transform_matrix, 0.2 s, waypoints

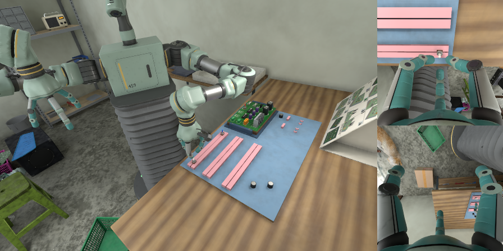R 354 -283 318, 0 0 -100, 0 100 0, 142, tips 0 -82 147, 71 41 147, -71 41 147. L 456 127 88, 0 1 -100, 89 -45 -1, 27, tips 0 21 147, 19 -11 147, -19 -11 146. Base. Camera 996 19 624, -79 16 -59, 28 95 -12
right matrix: -1.000 0.000 -0.002 0.354 0.000 1.000 0.002 -0.283 0.002 0.002 -1.000 0.318; gripper: 0.142; thumb: 0.000 -0.082 0.147; index: 0.071 0.041 0.147; middle: -0.071 0.041 0.147
left matrix: 0.451 0.892 -0.003 0.456 0.892 -0.451 0.009 0.127 0.007 -0.007 -1.000 0.088; gripper: 0.027; thumb: 0.000 0.021 0.147; index: 0.019 -0.011 0.147; middle: -0.019 -0.011 0.146
base: 0.000 0.000 0.000

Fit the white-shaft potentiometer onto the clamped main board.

right matrix: -1.000 0.000 -0.001 0.354 0.000 1.000 0.001 -0.283 0.001 0.001 -1.000 0.318
left matrix: 0.452 0.892 0.002 0.456 0.892 -0.452 0.005 0.127 0.005 0.000 -1.000 0.076; index: 0.018 -0.011 0.147
